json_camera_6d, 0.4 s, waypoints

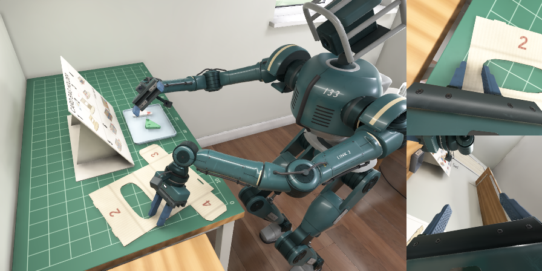R -175 -110 914, 18 34 -92, 71 -69 -12, 100. L -132 231 819, -41 88 25, -65 -47 60, 33. Base. Camera 698, 3 -80 -60
{"right": {"position": [-0.175, -0.110, 0.914], "rotation": [0.678, 0.639, 0.364, 0.714, -0.690, -0.118], "gripper": 0.100}, "left": {"position": [-0.132, 0.231, 0.819], "rotation": [-0.639, -0.087, -0.764, -0.649, -0.472, 0.597], "gripper": 0.033}, "base": [0.000, 0.000, 0.000]}

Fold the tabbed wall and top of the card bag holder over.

{"right": {"position": [-0.174, -0.111, 0.914], "rotation": [0.678, 0.639, 0.365, 0.714, -0.690, -0.118], "gripper": 0.100}, "left": {"position": [-0.129, 0.198, 0.806], "rotation": [-0.616, -0.282, -0.735, -0.549, -0.515, 0.658], "gripper": 0.027}, "base": [0.000, 0.000, 0.000]}
